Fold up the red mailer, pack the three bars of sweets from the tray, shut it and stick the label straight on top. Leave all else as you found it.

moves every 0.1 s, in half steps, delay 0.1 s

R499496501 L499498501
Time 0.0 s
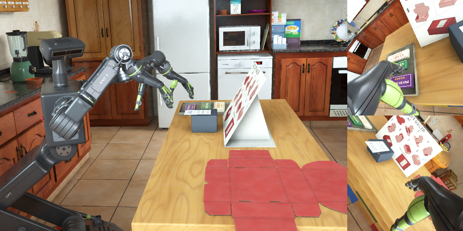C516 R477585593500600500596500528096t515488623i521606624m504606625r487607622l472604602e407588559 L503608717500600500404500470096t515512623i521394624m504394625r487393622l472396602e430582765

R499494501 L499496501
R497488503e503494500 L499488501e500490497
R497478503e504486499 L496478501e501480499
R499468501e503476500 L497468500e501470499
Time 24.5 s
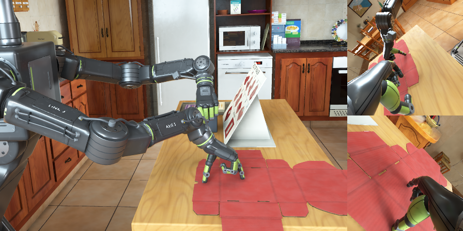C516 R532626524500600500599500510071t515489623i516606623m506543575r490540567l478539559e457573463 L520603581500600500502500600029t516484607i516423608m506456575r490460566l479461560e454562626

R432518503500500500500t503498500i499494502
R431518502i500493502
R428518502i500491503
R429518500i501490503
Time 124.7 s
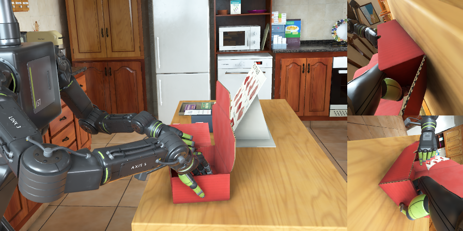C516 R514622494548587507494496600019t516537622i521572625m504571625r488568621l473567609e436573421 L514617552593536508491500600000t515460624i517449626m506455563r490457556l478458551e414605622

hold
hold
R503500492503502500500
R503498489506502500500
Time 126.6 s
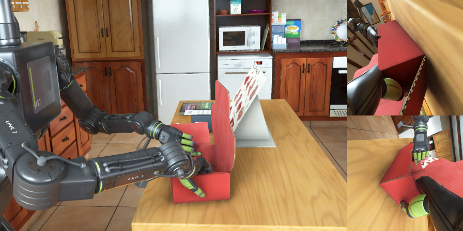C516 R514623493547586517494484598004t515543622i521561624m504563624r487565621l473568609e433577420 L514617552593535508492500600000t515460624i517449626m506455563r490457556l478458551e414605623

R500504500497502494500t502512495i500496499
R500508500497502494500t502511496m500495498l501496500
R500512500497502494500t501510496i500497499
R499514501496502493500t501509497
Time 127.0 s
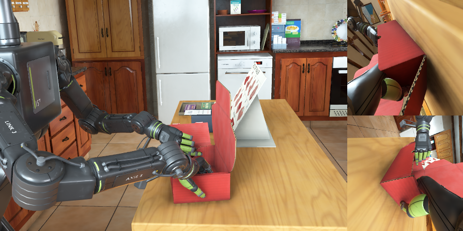C516 R514623493550585515494486599005t516542622i521562624m504563625r488565621l473567609e433577420 L514617552593536508492500600000t515460624i517449626m506455563r490457556l478458551e414605623

R499518501496502493500l501496499
R499520501496502496500t501508497i500498499
R497522500496502496500
R497524500495502494500t502509497m500496499
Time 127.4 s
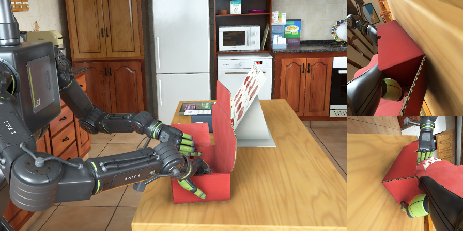C516 R515624493555583512494489599005t515542622i521561624m504562624r488564621l472566609e432577420 L514617552593536508491500600000t515460624i517449626m506455563r490457556l478458551e415605623

R497528500495502494500t502512495i499495499m500497499r500499500l500499500
R497532500495502494500
R497536500493500493500
R497538500493500493500i500496499
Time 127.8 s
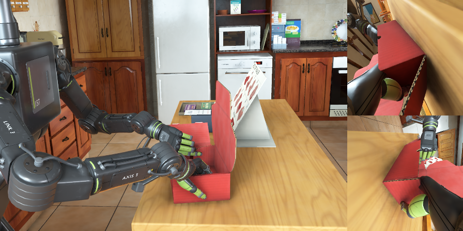C516 R515624493557581510495491599005t515542622i521561624m504562624r488564621l472566609e432577420 L514617552593536508491500600000t515460624i517449626m506455563r490457556l478458551e415605622

R499540499493500493500
R499542499495498494500
hold
hold
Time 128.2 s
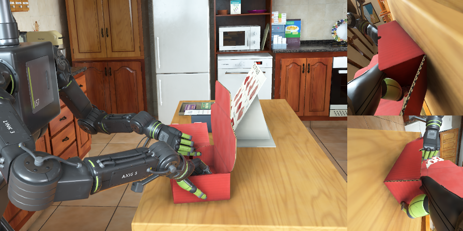C516 R515624493560580507495495600005t514542622i521561624m504563624r488564621l472565609e432577420 L513617552593536508491500600000t516460624i517449626m506455563r490457556l478458551e414605622

L504502499500500500500
hold
L506502500
hold
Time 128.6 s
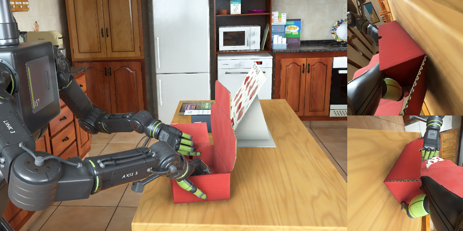C516 R515625493559580507495495600005t514542622i521561624m504562624r488564621l472565609e432577420 L513617552592537508491500600000t516460624i517449626m506455563r490457556l478458551e415605622

hold
R497540497t503512495i500495498r500498499 Lt503477490i505524488
R497538497497500497500t503513495l501499500 Lt501495498i501506498
R499536499497500500500 L503506500t500502500i500499500
R499534499496498501500 L501510501501500501500t500503500i499497500
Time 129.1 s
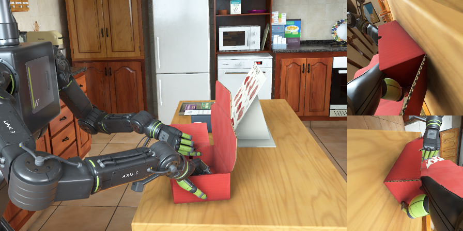C516 R515625493559581507496495600005t514542622i521561624m504563624r488564621l472565609e432577420 L513617552593537508491500600000t515461624i516448626m506455563r490457556l478458551e414605622

R499530499496498501500 L501508504501498507500t500506500i499492500m500500501r500501501l500500501
R499528499497500503500 L501504504498498513500t500519500i498479499m500500502r500502503l500502504
R499526499498500504500 L503500503498498516500t500515500i499482499m500501507r500503504l500501503
R500522500500500506500 L503496503498498516500t500509500i500490500m500501504r500501506l501501504
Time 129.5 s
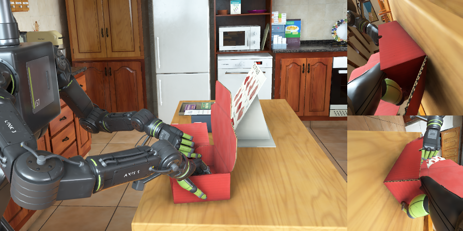C516 R515625493557582507496495600005t513542622i521561624m504563624r488564621l473565609e433576420 L513618552590544509490500599015t515474625i515433625m506455565r490458558l478459553e416605623

R500520500498500507500 L500494503498498516500t500501500m500502505r500501505l501500503
R500518500498500507500 L500492503498498516500m500500505r500501503l500500503
R500514500498500507500 L501482501498498521500m500500505r500500502l500500502
R500512500498500507500 L504470502496498525500m500500502r500500502l500500502
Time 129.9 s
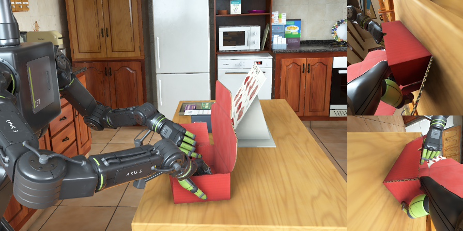C516 R515625493554584506496495600005t513542622i521561624m504563624r488564621l473565609e434576421 L513617553583554510488499599021t515478625i515428626m506457572r490460564l478460557e419602624

R500510500500500508500 L504462502496500528500m500500501
R500508500500500508500 L503458500496500531500
R500506500498500507500 L503456500496500531500r500500501l501501501
R499506499500500506500 L503454500495500532500
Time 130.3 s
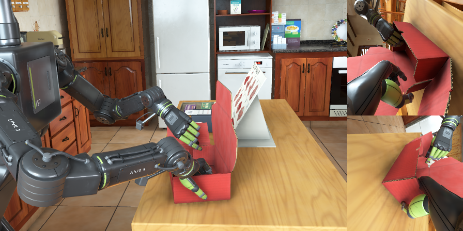C516 R515625493550586506496495600005t513542622i521561624m504563624r488564621l473565609e435576422 L514609553569571509488499599021t515478625i515428626m506457574r490460565l478460558e429596624

L498456507490500531500
L492456518486500532500
L486460529481502532500
L483460535476502530500
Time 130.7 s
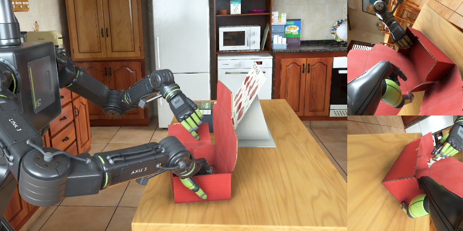C516 R515625493549587507496495600005t514543622i521562624m504563624r488564621l473565609e435575422 L513602555553585504487503599021t515478625i515428626m506457574r490460566l479461559e438589624

L482462539474500530500
L482464539474500530500
L482464539475500532500
L480464538475500532500
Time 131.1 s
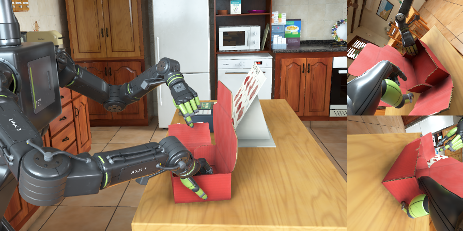C516 R515625493549587507496495600005t514543622i521562624m504563624r488564621l473565609e435575422 L508594563530594485485520597021t515478625i515428626m506457574r490460566l479461559e437585629

L483468535476500528500
L485474531479500525500
L488480522487500518500
L493488512491500511500
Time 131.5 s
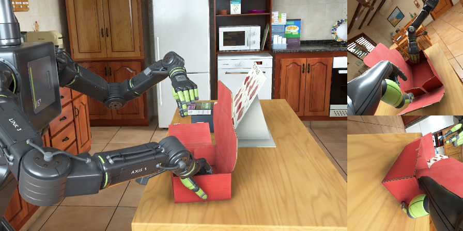C516 R515625493549587507496495600005t514543622i521562624m504563624r488564621l473565609e435575422 L504587570510595469480532593021t515478625i515428626m506457574r490460566l479461559e436583632

L496494504
hold
L499498499
hold
hold
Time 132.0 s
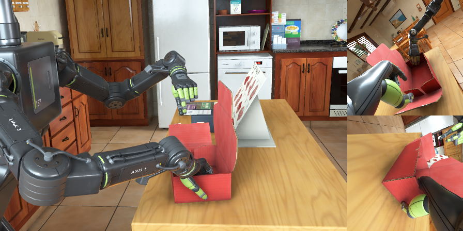C516 R516625493549587507496495600005t514543622i521562624m504563624r488564621l473565609e435575422 L503586571507594467479534592021t515478625i515428626m506457574r490460566l479461559e436583633

Rt502513495i500493498m500496499r500499500l499499500
L497498497
hold
L496498498
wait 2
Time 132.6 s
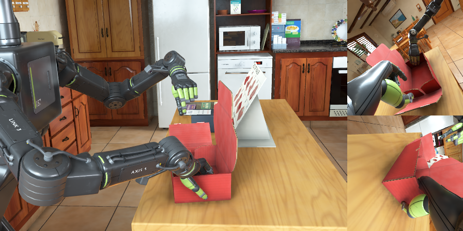C516 R515625493549587506496495600005t513543622i521562624m504563624r488564621l472565609e435575422 L503586571507594467479534592021t515478625i515428626m506457574r490460566l479461559e436583633

hold
Lt500501500i500499500m500500501
Lt500508501i500490501m499499511r500501505l500501501
Lt500520501i500478501m498490532r499498526l501503515
Lt500528499i502473499m498462547r496472550l499491538
Lt500525497i505479497m498441536r497445548l493458546
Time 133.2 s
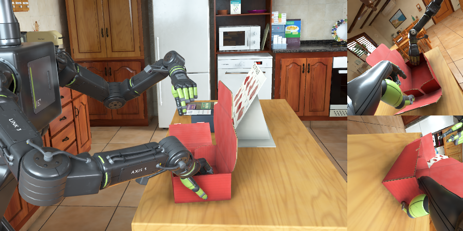C516 R515625493549587506496495600005t513543622i521562624m504563624r488564621l472565609e435575422 L503586571507594467479534592036t515487626i515416627m506456589r490462576l479463564e436583633

Li505489497m500450516r498438525l491438526
L499498499r501467505l495451504
Lm500491500r501484497l499474493
Lm500497500r500493498l501490495
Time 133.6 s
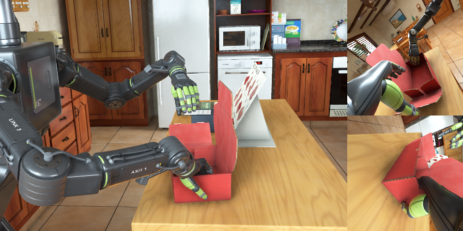C516 R515625493549587506496495600005t513543622i521562624m504563624r488564621l472565609e435575422 L503586571507594467479534592096t515511623i520399626m504397626r487400623l471406607e436583633

Ll500495497
hold
Lt500498501i500498500m500501500r500501500l500501500
L498500507t500482502i500509500m500512500r500512500l500510505
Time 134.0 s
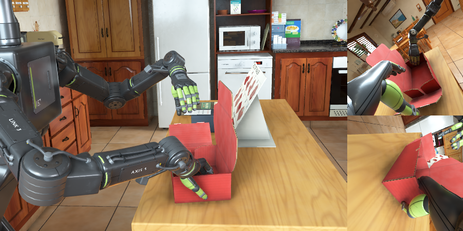C516 R515625493549587506496495600005t513543622i521562624m504563624r488564621l472565609e435575422 L503586571507594467479534592096t515512623i521399626m504394626r487393622l472398603e436583633

L497500520r500512500l500511505
L494504541497500500500i500510499m500511499r500512500l500512503
L492506562494500500500t500491499i500510499m500511499r500512500l500511501
L492510576493500498500t500489500i500511500m500512500r500512500l500512500
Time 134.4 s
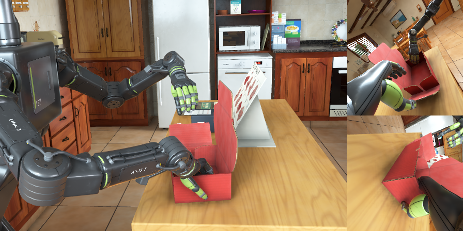C516 R515625493549587507496495600005t513543622i521562624m504563624r488564621l472565609e435575422 L502587577507594466479535591070t515494625i520410625m504407625r487408622l473413609e434583634

L492512582493500498500t500488500i501513500m500512500r500512500l500511500
L492524573490500498500t500489500i501512500m500512500r500512500l500506500
L494542558486500497500t500497500i500505500m500511500r500506500l500503500
L495556535485500495500t500498500i500504500m500505500r500505500l500501500
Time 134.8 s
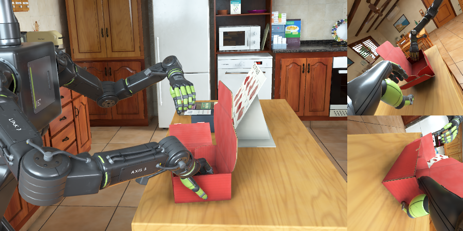C516 R515625493549587506496495600005t513543622i521562624m504563624r488564621l472565609e435575422 L501592594509591459479542588041t515480625i521426625m504424625r487424622l473425609e427583639

L498562513485500495500t500501500i500501500m500499500r500503500
L500564500486500497500t500493499i500504500m500500499r500503500
Rt503512495i499493498r500498500l500498500 L499564496486500497500t500499500i499500500m500501500
L497556497486500497500t501492499i500504500m500503500
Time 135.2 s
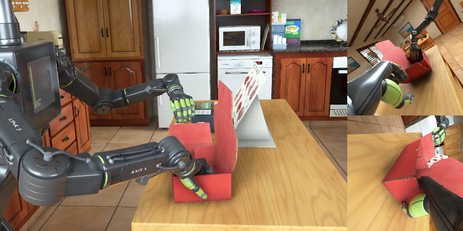C516 R515625493549587506496495600005t513543622i521562624m504563624r488564621l472565609e435575422 L501605596512585448481553583035t515477624i521429625m504426625r487428622l473426609e422589637

L497540497490500498500t500501500i501500500m500499501
L497522497496500498500i500499500m500501500
Li500498500m500501500
L499498499500500500500
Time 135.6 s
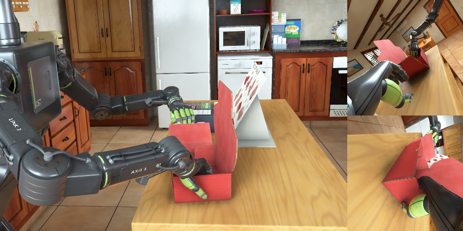C516 R515625493549587506496495600005t513542622i520562624m504563624r488564621l473565610e435575422 L501613596513581443481559579034t515477624i521429625m504427625r487428622l473426609e421594634

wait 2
Rr500497499
L500498494
L502498484496500498500
L505496470490502498500
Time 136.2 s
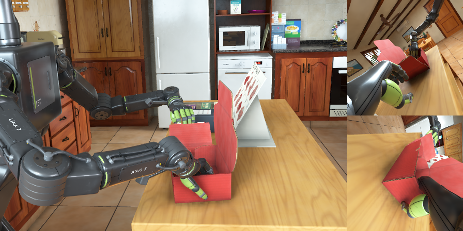C516 R515625493549587506496495600005t513542622i520562624m504563624r487564621l473565610e435575422 L501613595513581443481559579034t515478624i521428625m504428625r487428622l473426609e421594633

L511496454486502497500
L516496438482502495500
L514490430485502495500
L511480430492502497500
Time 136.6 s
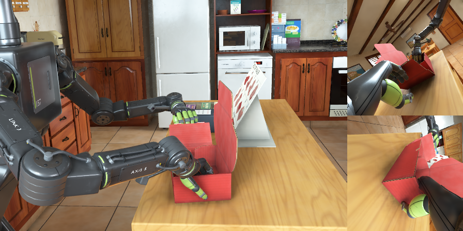C516 R515625493549587506496495600005t513542622i520562624m504563624r487564621l473565610e435575422 L504612584514573433484568572034t515478624i521428625m504429625r487428622l473426609e424597628

L506468434501500501500
L504460436508500503500
L502460438513500502500
L502468438513500502500
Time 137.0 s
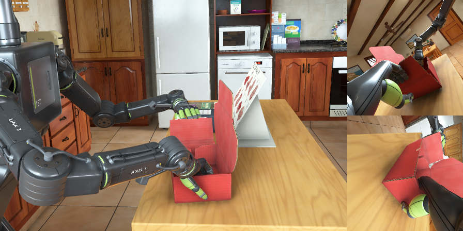C516 R515625493549587506496495600005t513542622i520562624m504563624r487564621l472564610e435575422 L505605570513575435484566573034t515478624i521428625m504429625r487428622l473426609e426599623

L504478436510500502500
L505492438507500502500e519498485
L507510446508500500500
L510524455513502496500
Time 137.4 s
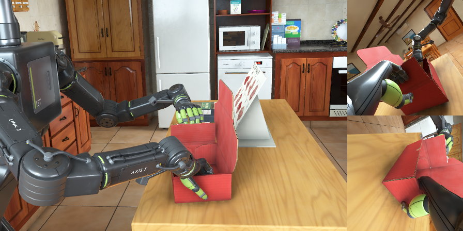C516 R516625493549587507496495600005t513542622i520562624m504563624r487563621l472564609e435575422 L507603557512580441483560578033t515478624i521430625m504429625r487428622l473426609e430598621

L508530468516500493500
L505526479519496491500i500495501
L503520489520496492500
L503514494521498494500i500496501
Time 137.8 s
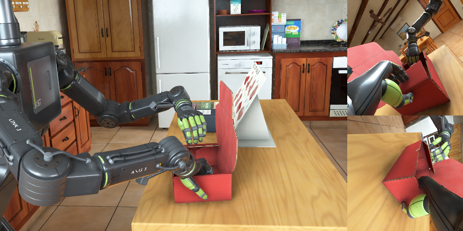C516 R516625493549587506496495600005t513542622i520561624m504563624r487563621l472564610e435575422 L508608551516586451486551585034t515478624i521429625m504429625r487428622l473426609e433598618

L503510497521498494500
Rt502512495m501496499l500498500 L502510496523498492500
L502510496522498491500i499501500
L502510496519498491500
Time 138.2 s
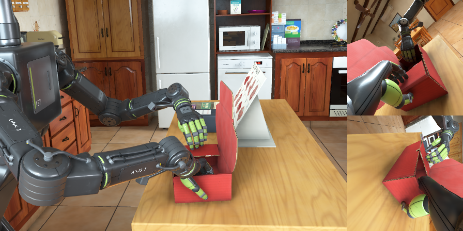C516 R516625493549587506496495600005t513542622i520561624m504562624r487563621l472564610e435575422 L509611551522591466487537592036t515478624i521426626m504428625r487428622l473426609e434596619

L503510497519498491500i499502500
L501510499520500489500i500502500
L500512500520500489500
L500512500519500488500i500503499
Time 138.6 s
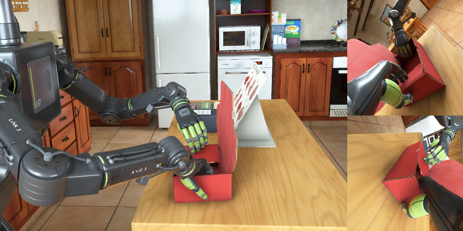C516 R516625493549587506496495600005t513542622i520561624m504562624r487563621l472564610e435575422 L510613551528593477489527596035t515478624i520427626m504428625r487428622l473426609e435595620

L501514499519500488500
L500518497516500488500i500502500
L500522497515498489500i501501500
L497526497513500488500
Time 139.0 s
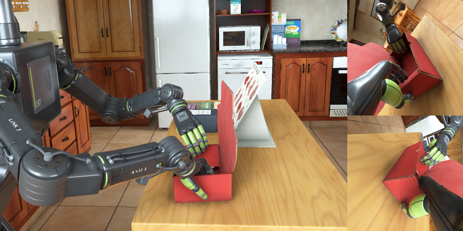C516 R516625493549587506496495600005t513542622i520562624m504562624r487563621l472564610e435575422 L511616551538592491491514599035t515478624i520428625m504428625r487428622l473426609e435595620

L497528497513500488500
L496528498513500488500i500502500
L496522498510500490500
L497514500507500493500
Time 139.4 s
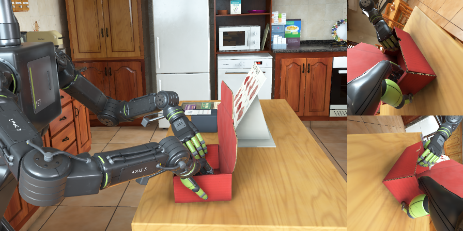C516 R516625493549587506496495600005t513542622i520561624m504562624r487563621l472564610e435575422 L511622550546589499491505599035t515478624i521428625m504428625r487428622l473426609e433597620

L497508500504500496500
Li500502500
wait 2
L501500501t500496500i500501500m500505500r500505500l500505500
L501500504500502500500
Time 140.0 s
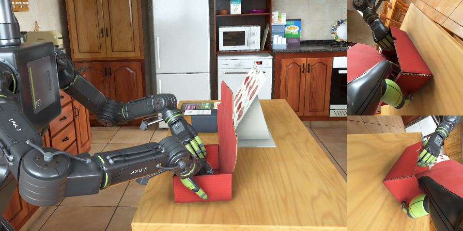C516 R516625493549587506496495600005t513542622i520561624m504562624r487563621l472564610e435575422 L511623550548588501491503600034t515478624i521428625m504428625r487428622l473426609e432598620

L503500506t500496500i500501500m500505500r500505500l500505500
Lt500496500m500499500r500505500l500505500
L503498506500502500500t500496500r500505500l500505500
L504498507t500501500i500501500m500501500r500502500l500502500
